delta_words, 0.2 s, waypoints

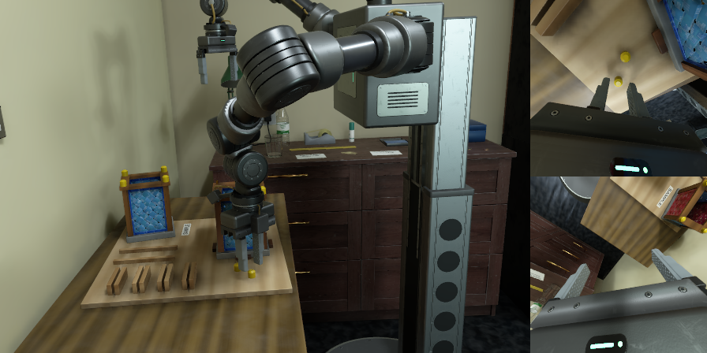R -139 92 1442, 0 100 0, -66 0 -75, 110. L -51 441 924, 0 100 0, 71 0 70, 32. Base. Camera 488, -1 27 96, 100 5 0

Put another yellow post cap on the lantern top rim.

R near 1 L right 2 down 16 tipaway 0 B500500500
